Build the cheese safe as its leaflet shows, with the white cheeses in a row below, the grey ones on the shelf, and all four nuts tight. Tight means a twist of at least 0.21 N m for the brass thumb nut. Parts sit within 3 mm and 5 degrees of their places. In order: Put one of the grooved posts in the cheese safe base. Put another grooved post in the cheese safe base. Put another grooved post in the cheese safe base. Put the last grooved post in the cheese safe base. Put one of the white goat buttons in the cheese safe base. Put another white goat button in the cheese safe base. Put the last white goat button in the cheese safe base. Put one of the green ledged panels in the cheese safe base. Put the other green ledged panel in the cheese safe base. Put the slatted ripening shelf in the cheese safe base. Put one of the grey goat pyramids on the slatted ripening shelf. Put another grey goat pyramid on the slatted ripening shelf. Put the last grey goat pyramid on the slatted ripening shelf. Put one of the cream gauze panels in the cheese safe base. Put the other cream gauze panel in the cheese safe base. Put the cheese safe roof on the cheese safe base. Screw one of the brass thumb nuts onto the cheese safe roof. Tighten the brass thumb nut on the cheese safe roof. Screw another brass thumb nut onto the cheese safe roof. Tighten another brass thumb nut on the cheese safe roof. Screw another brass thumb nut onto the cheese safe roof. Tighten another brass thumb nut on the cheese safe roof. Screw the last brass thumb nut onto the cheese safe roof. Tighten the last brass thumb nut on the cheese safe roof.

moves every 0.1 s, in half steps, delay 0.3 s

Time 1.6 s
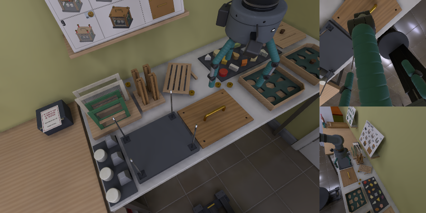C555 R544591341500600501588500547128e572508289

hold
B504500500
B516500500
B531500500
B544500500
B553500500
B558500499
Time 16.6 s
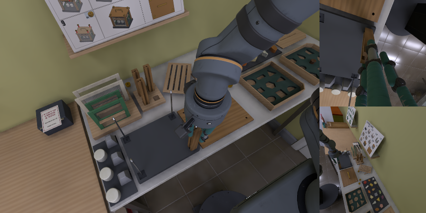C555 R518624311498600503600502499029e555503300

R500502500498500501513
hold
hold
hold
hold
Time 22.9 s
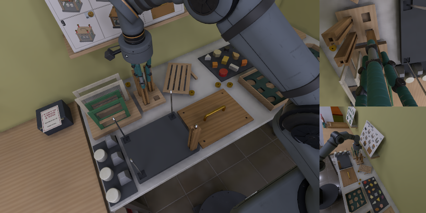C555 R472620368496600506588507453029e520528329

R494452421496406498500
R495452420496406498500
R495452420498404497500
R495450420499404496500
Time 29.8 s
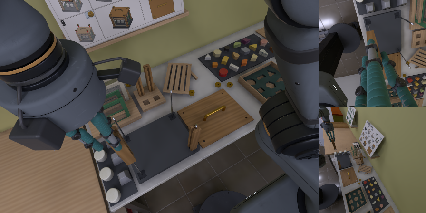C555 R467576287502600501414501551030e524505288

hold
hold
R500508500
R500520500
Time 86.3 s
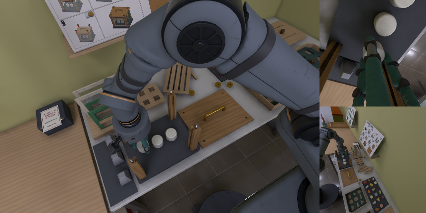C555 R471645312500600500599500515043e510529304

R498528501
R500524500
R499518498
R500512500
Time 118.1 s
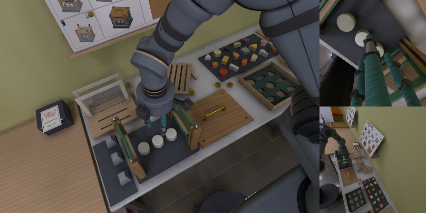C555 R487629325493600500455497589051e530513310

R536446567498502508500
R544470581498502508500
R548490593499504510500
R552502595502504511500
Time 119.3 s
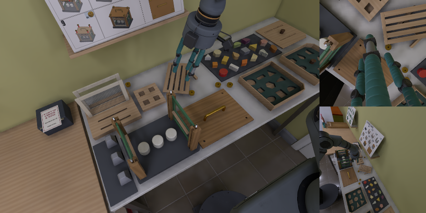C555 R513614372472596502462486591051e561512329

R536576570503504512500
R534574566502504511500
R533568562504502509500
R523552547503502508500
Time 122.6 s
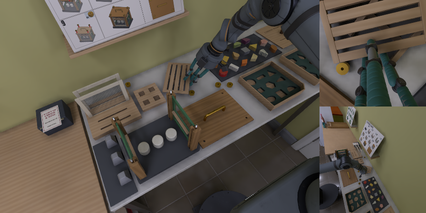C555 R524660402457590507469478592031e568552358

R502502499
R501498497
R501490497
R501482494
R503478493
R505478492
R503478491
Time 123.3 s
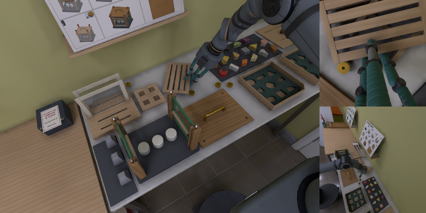C555 R524659402457590506468478592031e568551358

R501478490500502500500
R501474490500510500500
R500464488498522501500
R494448487498542501500
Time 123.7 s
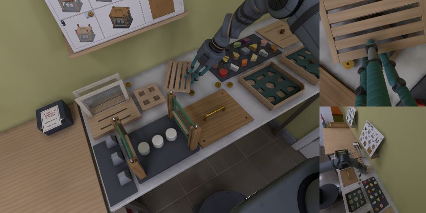C555 R524654400458590507469478592031e569546356

R490436485500560500500
R489428483499572498500
R489428483499574498500
R490446488499556498500
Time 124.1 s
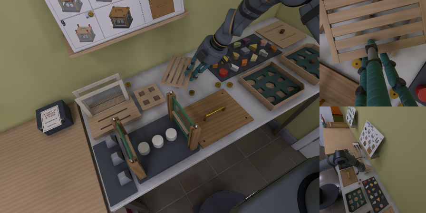C555 R524645398460590517492478597030e569537350

R493468493499536498500
R495478496499526498500
R495478496500524500500
R494476494502524499500
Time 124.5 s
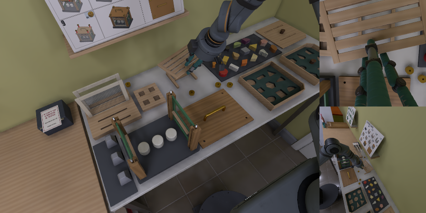C555 R522631395472590533537479591030e561520339

R495476496501524497500
R494478494501524497500
R495482492501524497500e449488462
R497482492501524497500
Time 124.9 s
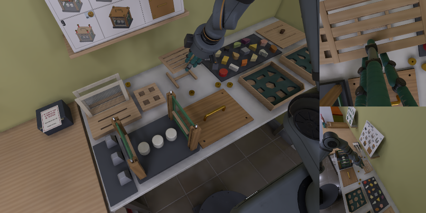C555 R521626394478590537553479582030e553513335

R500482493500522500500
R500480493502522499500
R499480496501522497500
R499480496501524497500
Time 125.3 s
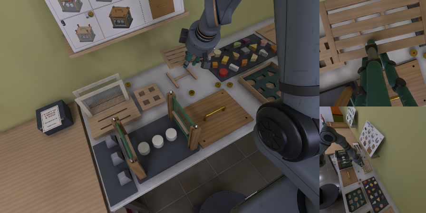C555 R520621393484590540566480572030e543510327

R497470492501532497500
R494452487501552497500
R492438481499570496500
R486442471501578494500
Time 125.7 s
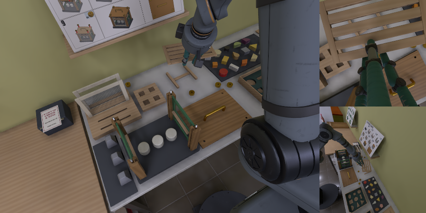C555 R519617391492590542578480559030e536510319

R478456462504580495500
R468476451502580496500
R459490441501582497500
R455498434501582497500
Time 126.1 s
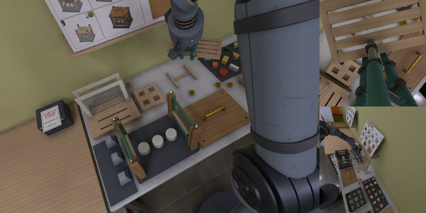C555 R516606385513591539597480514030e525511308

R454500432501580497500
R452500431501580497500
R454500430501580497500
R452502431501580497500
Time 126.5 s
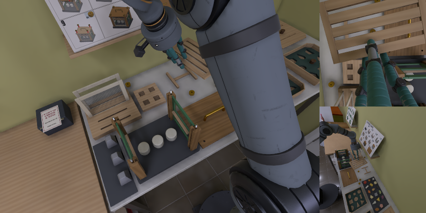C555 R507603372534591524587479456030e513517306

R452502431500580500500
R450502430500580500500
R450500430498582501500
R450500430497582499500
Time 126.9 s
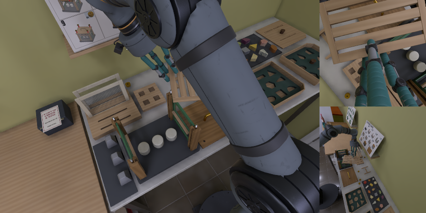C555 R497603358543590501547479414030e502526311

R452504433497580499500
R458514444499576498500
R468520454500568500500
R481522474500550500500
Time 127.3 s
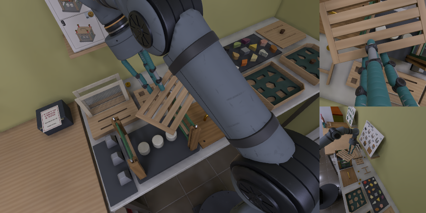C555 R486604343536590476489479403030e498532315

R492518488500530500500
R499512498500514500500
hold
hold
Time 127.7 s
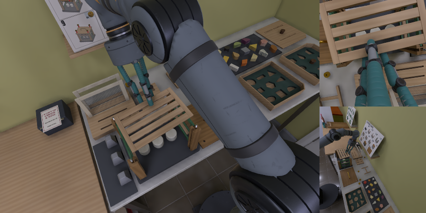C555 R480608335522590463448479417030e499536315

R499498498502500503500
R501496497503500508500
R505494497506502513500
R505494497511502517500
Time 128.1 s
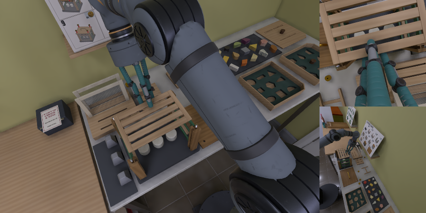C555 R480609335520591463445479419030e499536315

R504496495511500517500
R504498495510500515500e525490458
R503504498508502512500
R503510501
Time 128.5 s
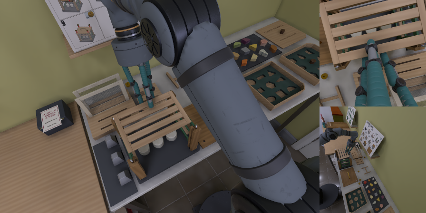C555 R481608334510594468447478418030e503532309

R504514502
R502514503
R504514502500500500500
R503514501
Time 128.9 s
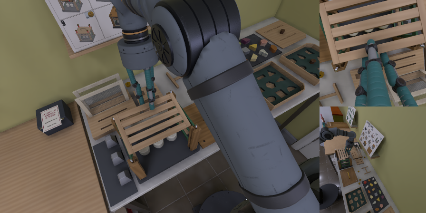C555 R482609334503596473448478418030e507531303

R503512501
R501512502
R500510500
R500506500
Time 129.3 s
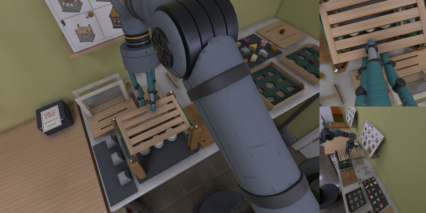C555 R482612334503596473448478418030e507533303

hold
R500500500
hold
hold
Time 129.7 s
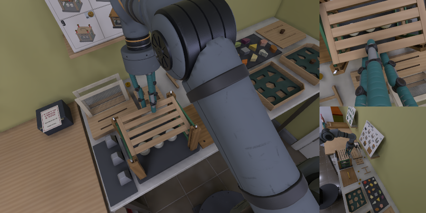C555 R482614334503596473448478418030e507534303

R500504500
R500508500501500497500
R499514498504500495500
R496518498505498492500
R498524497501498490500
R498530501498500489500
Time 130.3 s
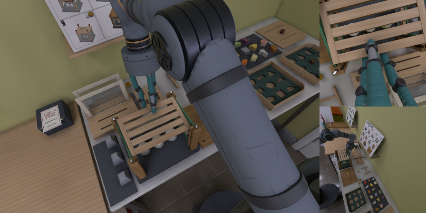C555 R482615334504596473448479418030e507534303

R499534503495500492500
R499532503490500492500
R498532501487500492500
R499534503486500493500
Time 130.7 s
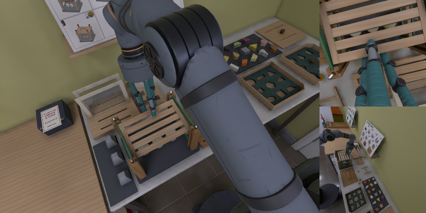C555 R482621334511596474447483417030e503538304

R499534503486500493500
R499532503487502494500
R498528501490502495500
R498524501491500497500
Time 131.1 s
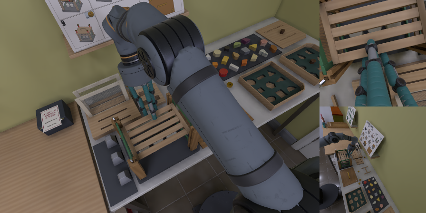C555 R481628334517592466446480418030e499545311

R500516500
R501508502497500499500
hold
R500500500
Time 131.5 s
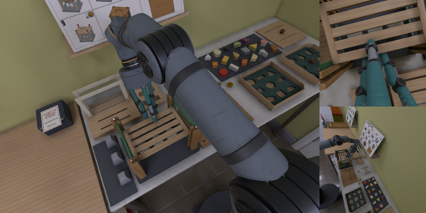C555 R481634335521588458445475421030e497553319

hold
hold
R499502498499500498500
R501504497
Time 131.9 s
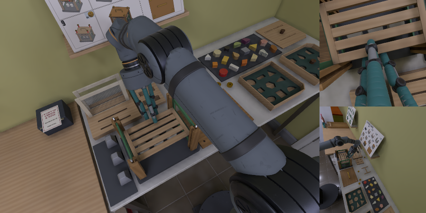C555 R481635335521588457444474421030e497554320

R500506500497500499500
R500506500
R500506500
hold
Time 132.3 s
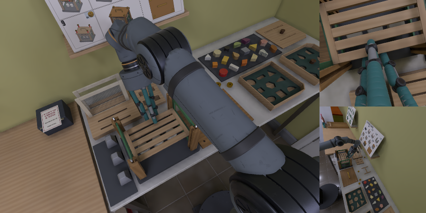C555 R481636335522587457444475421030e497554320

hold
R500502500500500500515
R500502500500500500509
hold
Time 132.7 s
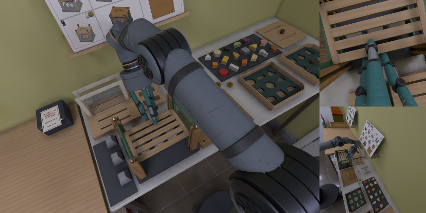C555 R481637335522587456444474421030e497555321

hold
hold
R499496503
R499488506
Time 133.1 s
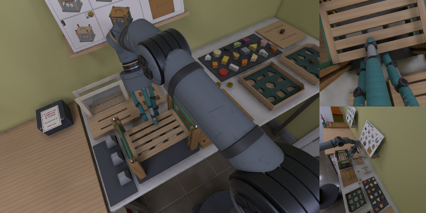C555 R481637335522587456444474421039e497556321

R493474512
R487462513503494501500
R482450502504480502500
R476442482505466504500
R471442455509446506500
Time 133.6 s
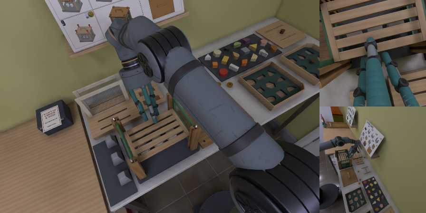C555 R480634336522587456444474421039e497554322

R465446435510430508500
R463450424509422511500
R464454423508420512500
R463462421506420513500
